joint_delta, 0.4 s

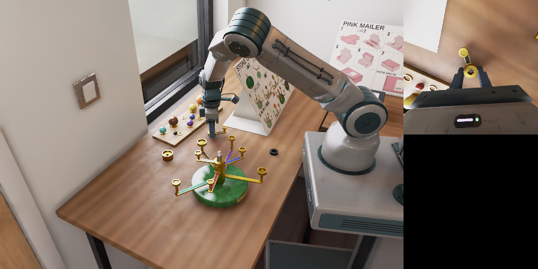R joints -10 51 -45 110 54 43 -78, 501 -201 26, 0 0 -100, -18 98 -1, 33. Torso joints 570. Base. Camera 338 831 758, 16 -80 -58, -98 -17 -3

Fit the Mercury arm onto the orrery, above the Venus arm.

R385431384533451575690490 B500500500
